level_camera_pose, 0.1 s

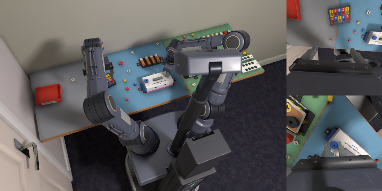R 192 1129 832, 0 100 0, -43 0 -90, 23. L -178 965 676, 0 100 0, 94 0 35, 110. Base. Camera 1202, 3 86 51, 100 -4 0
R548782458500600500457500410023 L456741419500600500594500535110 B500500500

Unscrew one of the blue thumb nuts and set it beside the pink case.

R548782458500600500502500400010
